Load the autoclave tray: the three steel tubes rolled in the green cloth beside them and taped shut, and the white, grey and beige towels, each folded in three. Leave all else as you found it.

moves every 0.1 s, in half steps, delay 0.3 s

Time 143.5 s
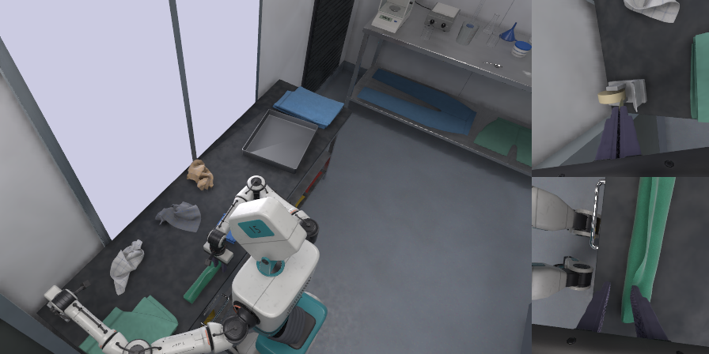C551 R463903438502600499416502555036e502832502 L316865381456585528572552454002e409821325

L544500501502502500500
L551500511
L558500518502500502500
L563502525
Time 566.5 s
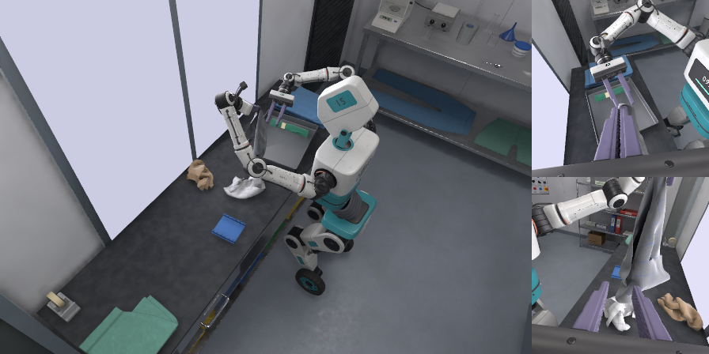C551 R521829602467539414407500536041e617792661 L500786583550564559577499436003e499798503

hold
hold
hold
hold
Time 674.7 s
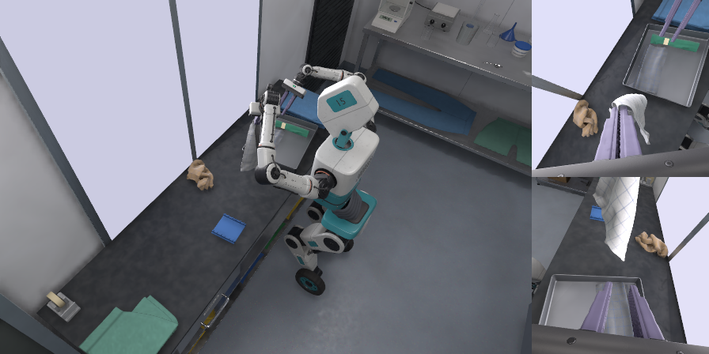C551 R533840636451569447419487557030e639811673 L500800573481588543598516511002e511782481

R486474463483494505500 L505466509504530515500
R486474463483496505500 L505468509506530515500
R486476465483496505500 L503470509505530517500
R487476467485496504500 L503472509504528515500
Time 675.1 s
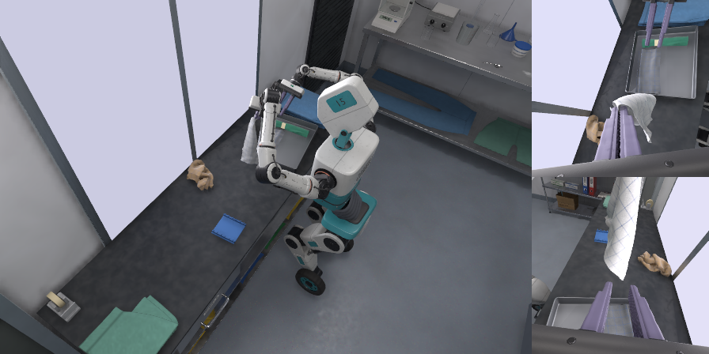C551 R529833627452558434417494555030e635812673 L501791575482584551595528488002e512781482

R489476470487496504500 L505474509504528513500
R490482474487496504500 L505476507504526513500
R492484476487496504500 L503478505502522511500
R493486481489498502500 L503482507501520508500e503492507
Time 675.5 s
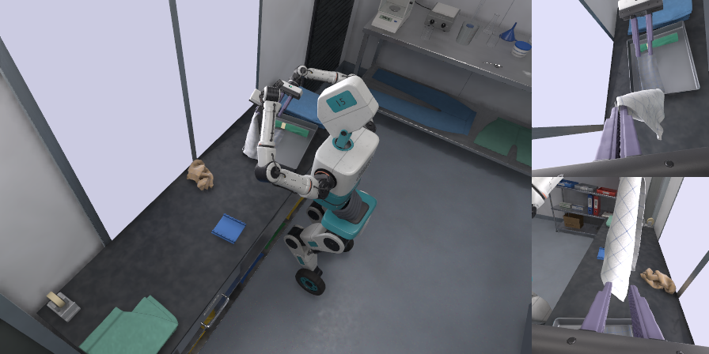C551 R526828620453548426415497553030e631814673 L502785577485581556586539468002e511781483

R492490485493498503500 L503486507501516506500
R496492489496498501500 L504490503501510506500
R497496493 L502492500501506504500
R499498496
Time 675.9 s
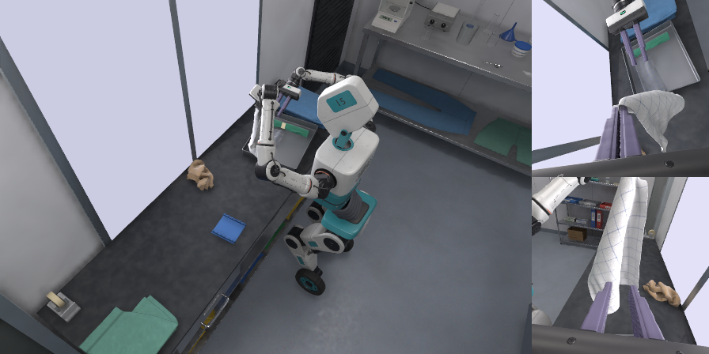C551 R524825615454541422414500551030e629815673 L503781579489579560577545454002e511781485

hold
hold
hold
L498500500500502500500
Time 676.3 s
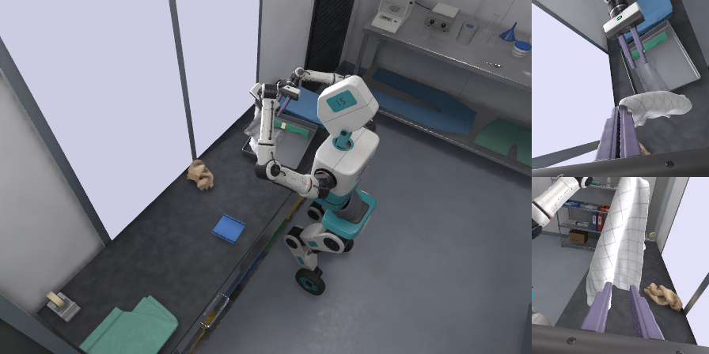C551 R524824613454540421414500550030e628815673 L503779579489579561574547452002e511780486

hold
L500500500
hold
hold
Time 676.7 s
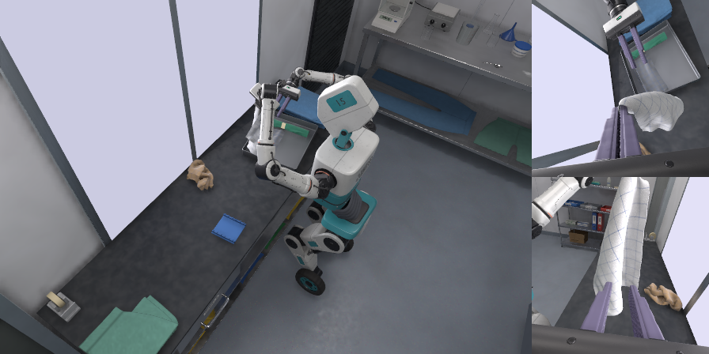C551 R524824613454540421414500550030e628815673 L503779579490579561573547451002e511780486

hold
hold
hold
hold
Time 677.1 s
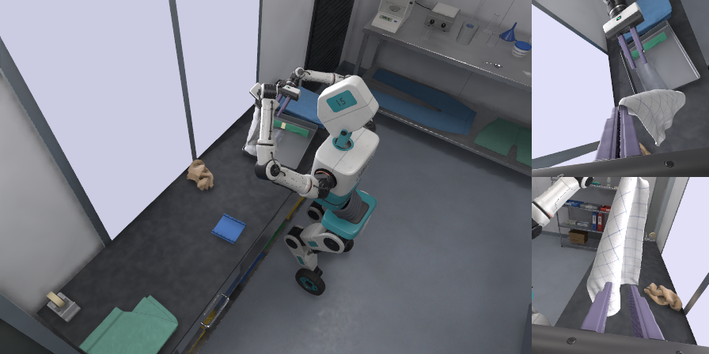C551 R524824613454540421414500550030e628815673 L503779579490579561573547451002e511780486

hold
hold
hold
hold
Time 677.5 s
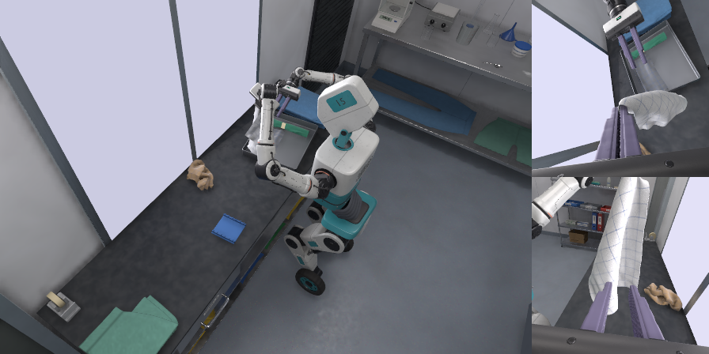C551 R524824613454540421414500550030e628815673 L503779579490579561573547451002e511780486

hold
hold
hold
hold
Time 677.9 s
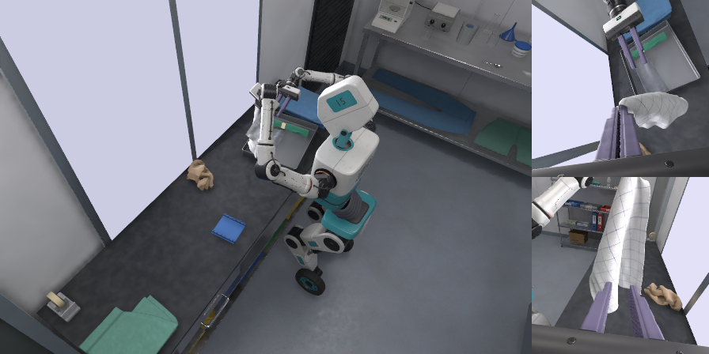C551 R524824613454540421414500550030e628815673 L503779579490579561573547451002e511780486

hold
hold
hold
hold
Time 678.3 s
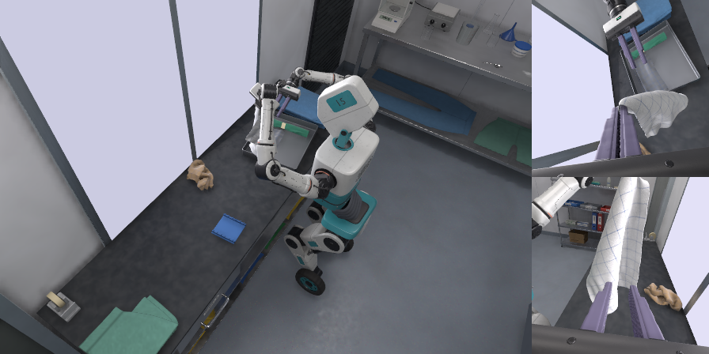C551 R524824613454540421414500550030e628815673 L503779579490579561573547451002e511780486

hold
hold
hold
hold
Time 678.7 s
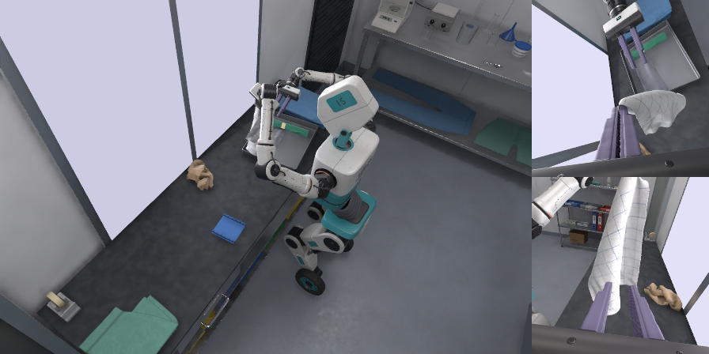C551 R524824613454540421414500550030e628815673 L503779579490579561573547451002e511780486

hold
hold
hold
hold
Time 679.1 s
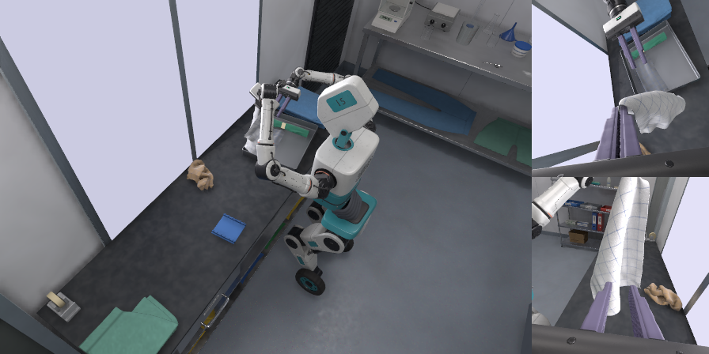C551 R524824613454540421414500550030e628815673 L503779579490579561573547451002e511780486

hold
hold
hold
hold
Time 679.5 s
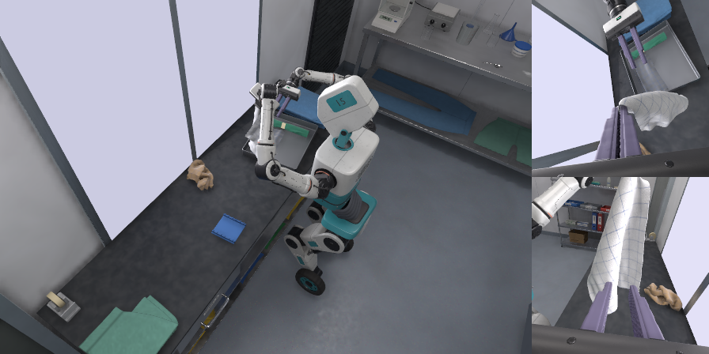C551 R524824613454540421414500550030e628815673 L503779579490579561573547451002e511780486

hold
hold
hold
hold
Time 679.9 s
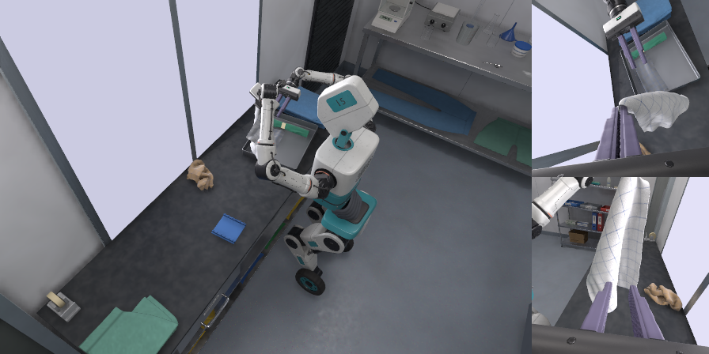C551 R524824613454540421414500550030e628815673 L503779579490579561573547451002e511780486

hold
hold
hold
hold
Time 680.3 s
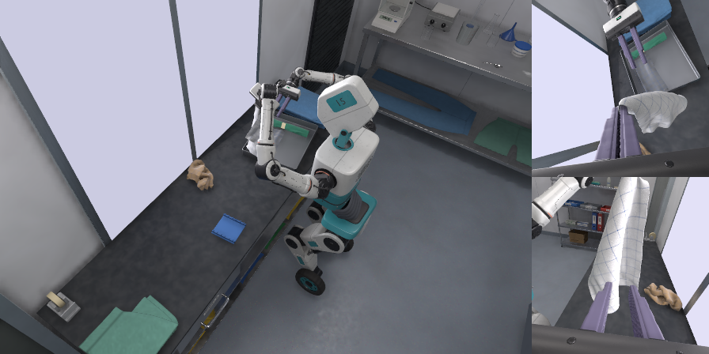C551 R524824613454540421414500550030e628815673 L503779579490579561573547451002e511780486

hold
hold
hold
hold
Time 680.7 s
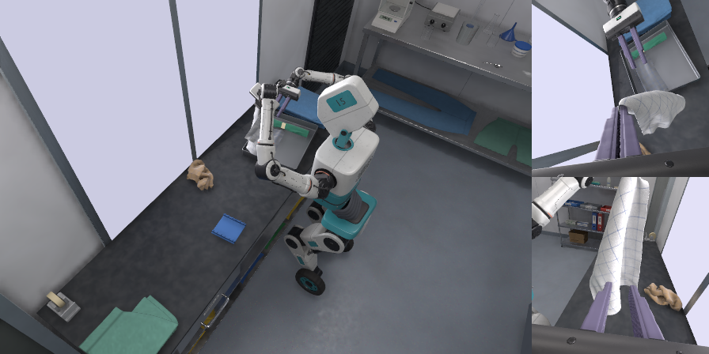C551 R524824613454540421414500550030e628815673 L503779579490579561573547451002e511780486

hold
hold
hold
hold
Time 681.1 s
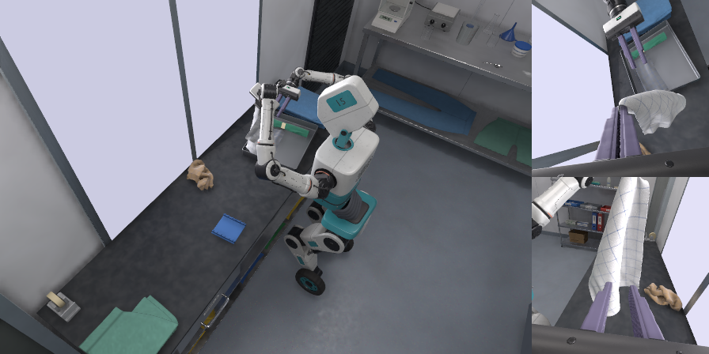C551 R524824613454540421414500550030e628815673 L503779579490579561573547451002e511780486

hold
hold
hold
hold
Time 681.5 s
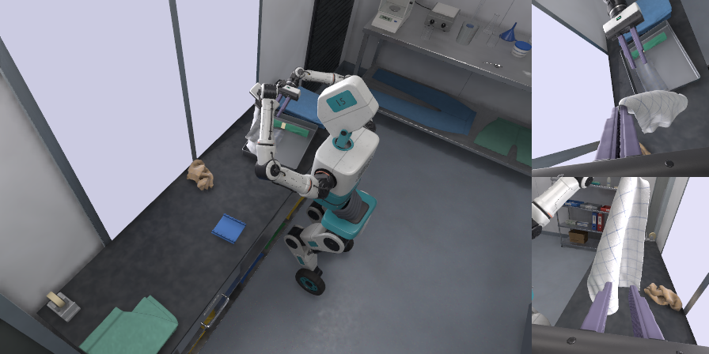C551 R524824613454540421414500550030e628815673 L503779579490579561573547451002e511780486

hold
hold
hold
hold
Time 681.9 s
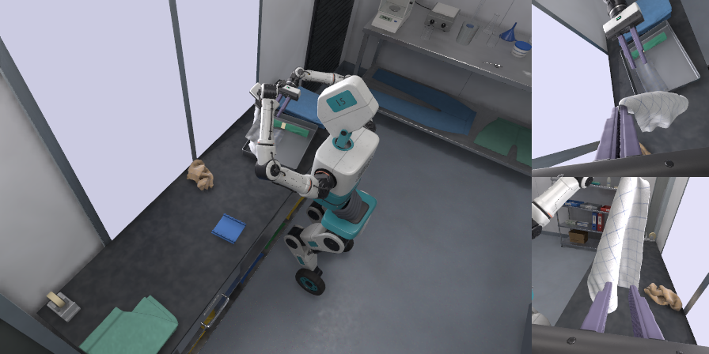C551 R524824613454540421414500550030e628815673 L503779579490579561573547451002e511780486

hold
hold
hold
hold
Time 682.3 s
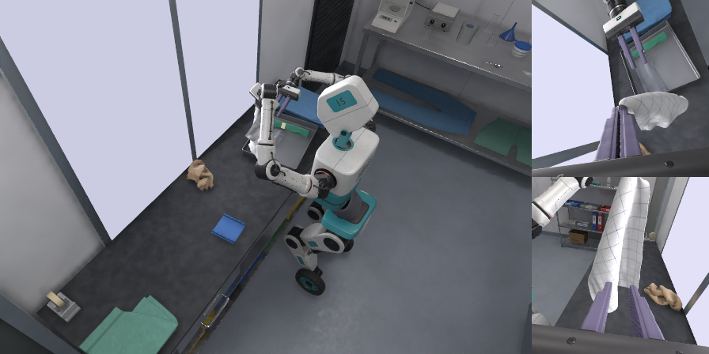C551 R524824613454540421414500550030e628815673 L503779579490579561573547451002e511780486

hold
hold
hold
hold
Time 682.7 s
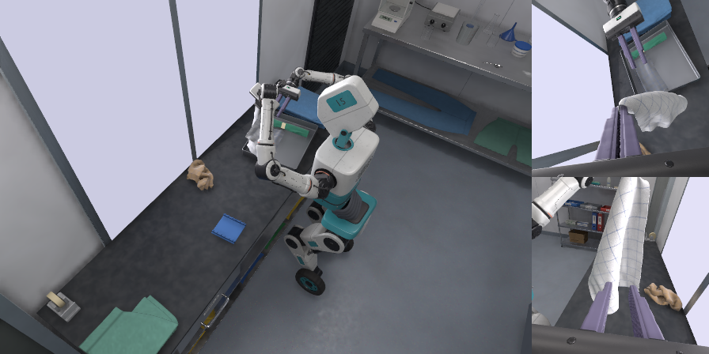C551 R524824613454540421414500550030e628815673 L503779579490579561573547451002e511780486

hold
hold
hold
hold
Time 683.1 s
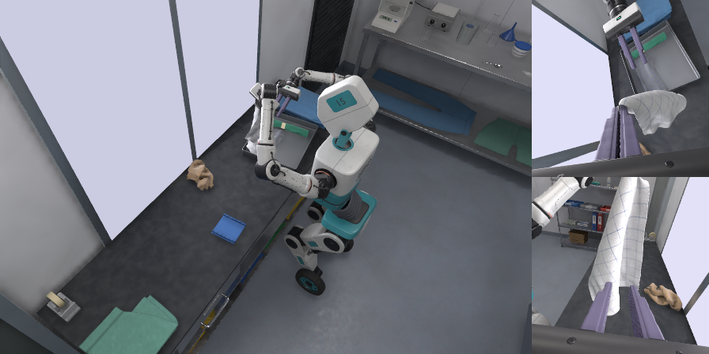C551 R524824613454540421414500550030e628815673 L503779579490579561573547451002e511780486

hold
hold
hold
hold
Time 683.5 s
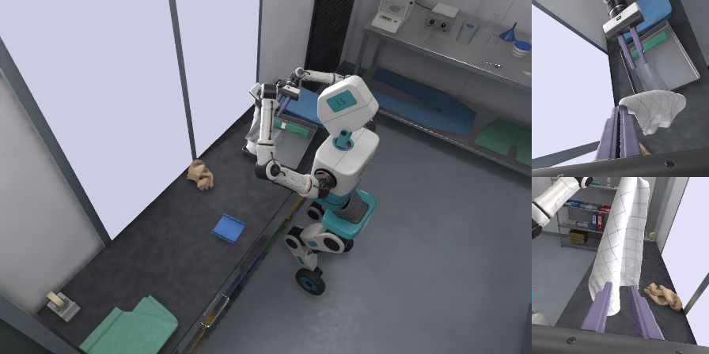C551 R524824613454540421414500550030e628815673 L503779579490579561573547451002e511780486

hold
hold
hold
hold
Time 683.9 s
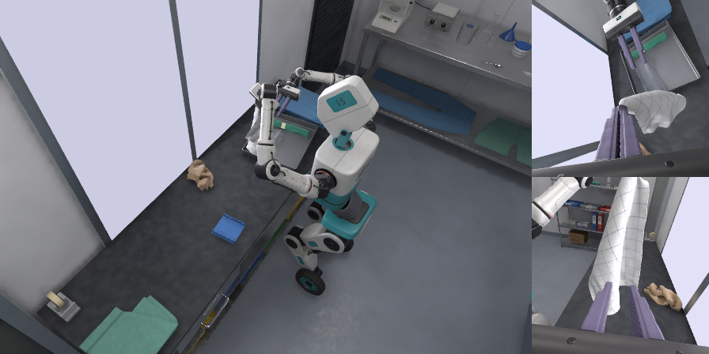C551 R524824613454540421414500550030e628815673 L503779579490579561573547451002e511780486

hold
hold
hold
hold
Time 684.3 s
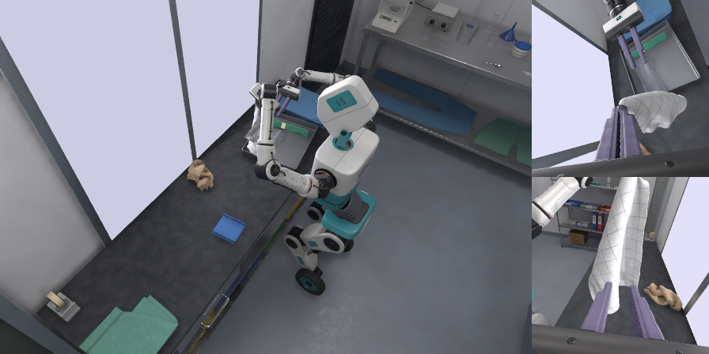C551 R524824613454540421414500550030e628815673 L503779579490579561573547451002e511780486

hold
hold
hold
hold
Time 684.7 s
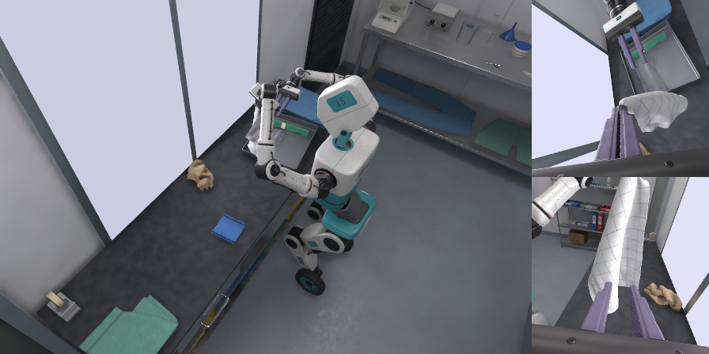C551 R524824613454540421414500550030e628815673 L503779579490579561573547451002e511780486

hold
hold
L502500500500504502500
L504500501499508504500
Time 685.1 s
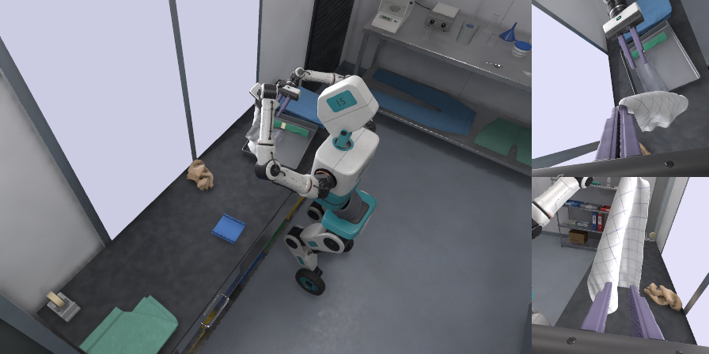C551 R524824613454540421414500550030e628815673 L503779579490579561573547451002e511780486

L504502501501512504500
L506502501501514504500
L506502501501514506500
L508500501501516506500
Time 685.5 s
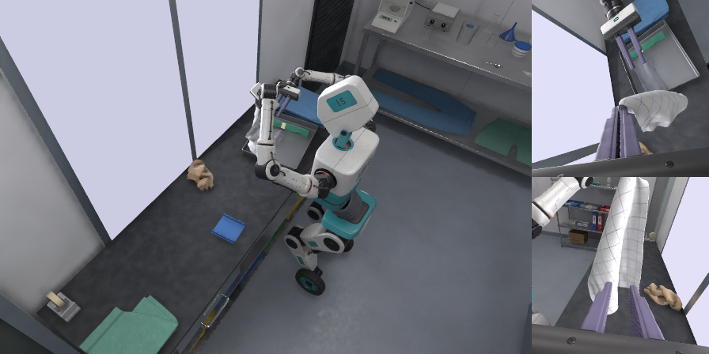C551 R524824613454540421414500550030e628815673 L503779579491579561570549448002e511780486

L508500501501518506500
L506500501501518508500
L508502501501520508500
L510502500501522508500
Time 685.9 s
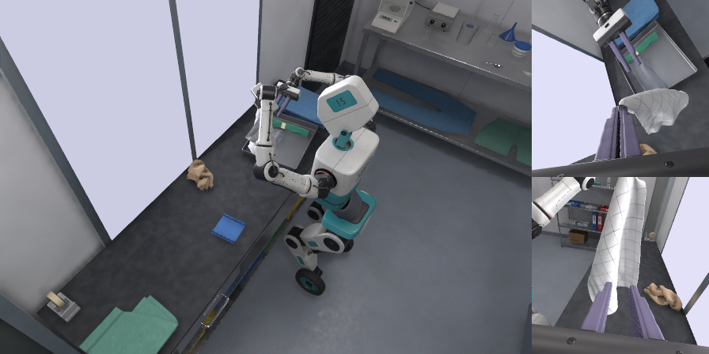C551 R524824613454540421414500550030e628815673 L505780579494578563562552441002e510782486

L508502499501522508500
L508500499501522508500
L508502501501522508500e500500502
R500500500498498502500 L510502502500522510500
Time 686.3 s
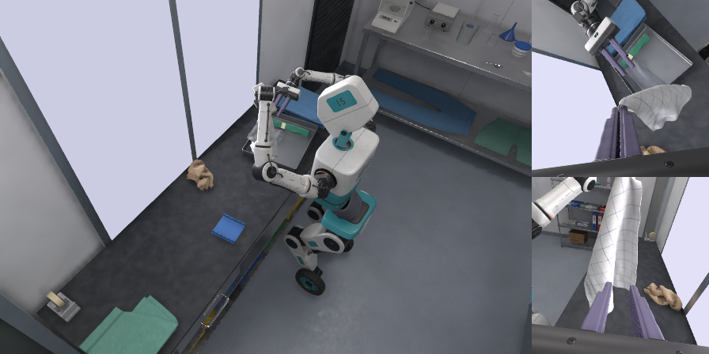C551 R524824613454540421414500550030e628815673 L507780579499577563548556432002e509783486

R498498500 L510500500500522510500
R496500499500498500500 L510502500500524510500
R496500497502496498500 L510502502500524510500
R497500495 L510502502501524508500
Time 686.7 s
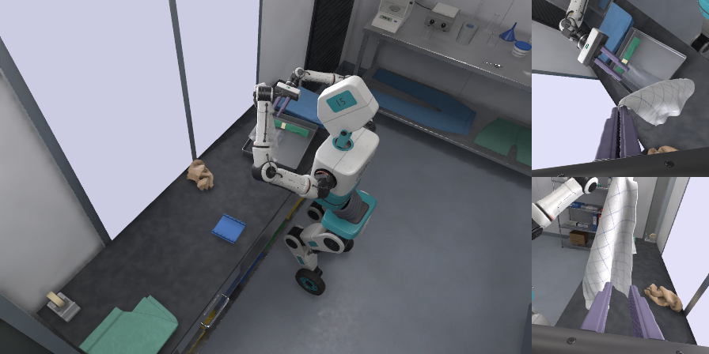C551 R524824613454539420413500550030e627816673 L509780579504577563532559426002e508784487

R494498497500496500500 L510502500501524508500
R494498497500494500500 L508502499500524510500
R494498497500494500500 L508502499500522510500
R492500497502494500503 L510502500501522508500
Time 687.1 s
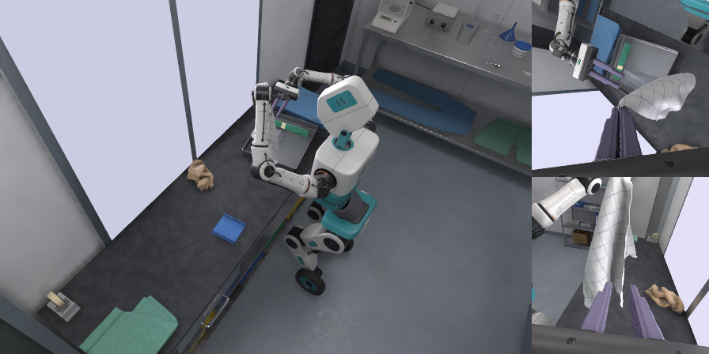C551 R523823613456540419412500548030e625815672 L511781580510578562514561422002e507785489

R493500495502494498500 L510500500501522508500
R493498495500494498500 L508502501501520508500
R494498497500494500500 L508502499501520508500e501498504
R492498497500494500503 L508502499501520508500
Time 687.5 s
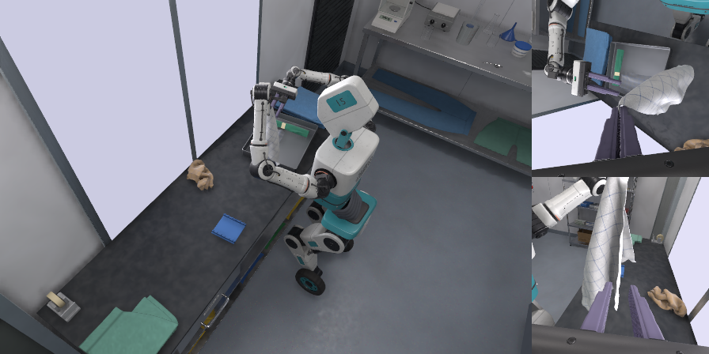C551 R522823612460541418410500543030e622815671 L513781580515579560496561421002e506786491

R492500497502494500500 L506500499501518508500
R492500497502494500500 L506502499501516506500
R494500497500494500500 L506502501501516506500
R494498497500496500500 L506502499499514506500
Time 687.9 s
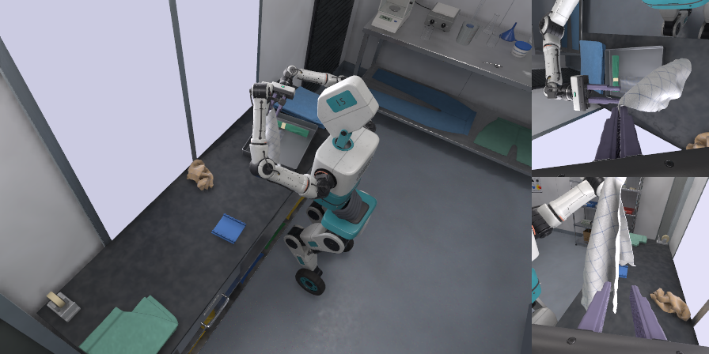C551 R520823611465541416408500539034e617815670 L514781580519579558480561423002e506786493

R494498497502496498500 L504500499499512504500
R494498497502496498500 L504500499501510504500
R496500497500496500500 L502500500501508504500
R498500498500498500503 L502500500500508502500
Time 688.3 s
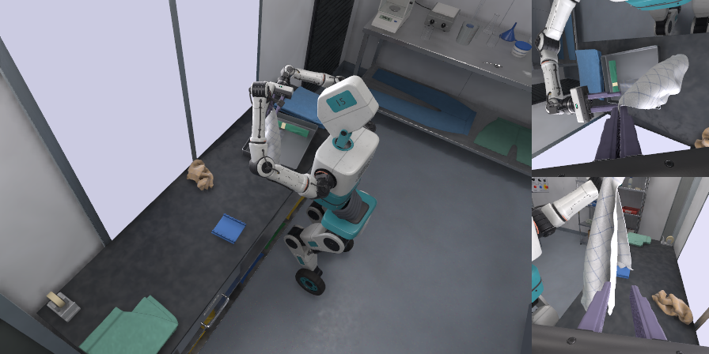C551 R519823610468542415406500535034e613814668 L516782580522581555469559426002e506786495

R498500500500498500500 L502500500
L502502500500502502500
hold
hold
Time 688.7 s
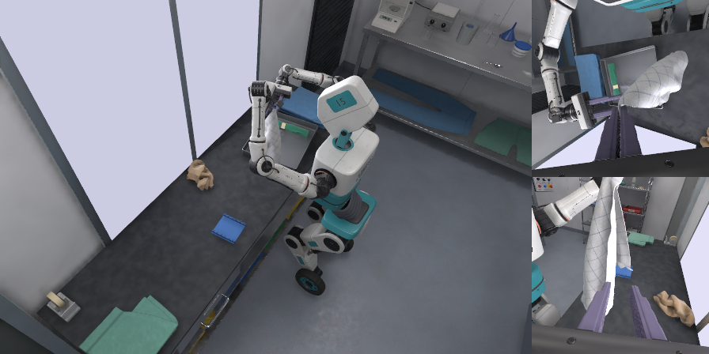C551 R518822610470542414406500533034e611814667 L516782580524581554463559428002e505786496

hold
hold
hold
hold
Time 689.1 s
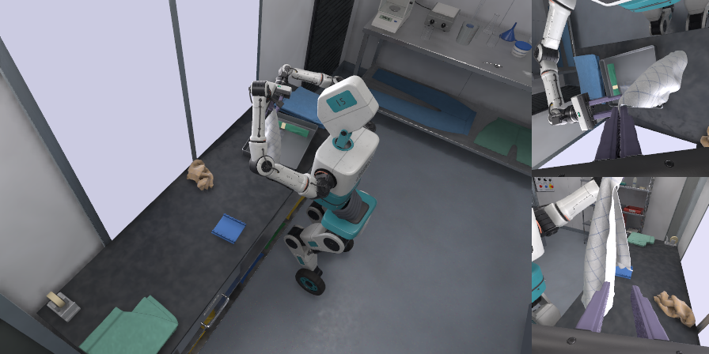C551 R518822610471542414405500532037e610814667 L516782580523581554462559428002e505786496

hold
hold
hold
hold
